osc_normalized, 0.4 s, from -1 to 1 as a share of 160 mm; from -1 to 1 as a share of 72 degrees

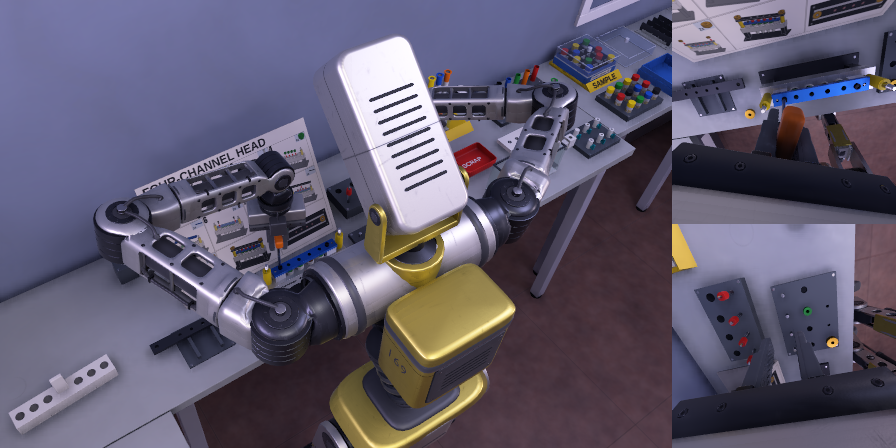R 407 -288 173, 0 0 -100, -100 -3 0, 27. L 350 70 200, 0 0 -100, -38 -93 0, 15. Base. Camera -383 428 1216, 54 -37 -76, -53 -84 3

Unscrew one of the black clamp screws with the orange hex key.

[0.000, 0.000, 0.000, 0.000, 0.000, 0.000, 0.50, -0.003, -0.005, -0.043, 0.001, 0.000, -0.272, 1.00, 0.000, 0.000, 0.000]
